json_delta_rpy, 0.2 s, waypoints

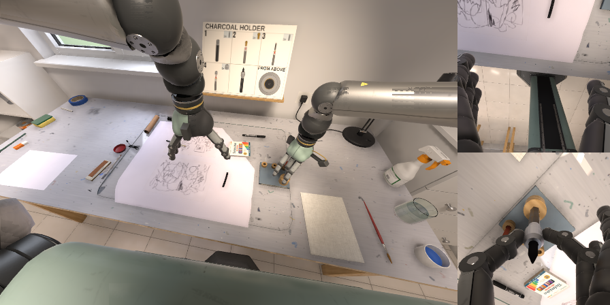R 514 -198 137, 1 -2 -100, -73 68 -2, 18, tips 0 -19 144, 23 78 145, 0 17 146, -23 77 145. L 391 126 322, 0 0 -100, 0 -100 0, 126, tips 0 76 145, 23 -74 147, 0 -74 147, -23 -74 147. Base. Camera 130 10 651, 63 8 -77, 13 -99 0

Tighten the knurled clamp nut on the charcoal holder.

{"right": {"position": {"x": 1.2, "y": -0.2, "z": 0.5}, "rotation": {"roll": 0.3, "pitch": -0.9, "yaw": -27.5}, "grip": 0.03, "thumb": {"thumb_x": 0.0, "thumb_y": 9.6, "thumb_z": -3.8}, "index": {"index_x": 0.0, "index_y": 0.3, "index_z": -0.5}, "middle": {"middle_x": 0.0, "middle_y": -15.0, "middle_z": -5.8}, "ring": {"ring_x": 0.0, "ring_y": 0.9, "ring_z": -0.2}}, "left": {"position": {"x": 0.4, "y": 0.3, "z": -0.5}}, "base": {"forward": 0.2, "left": 0.3, "turn_left": 0.0}}
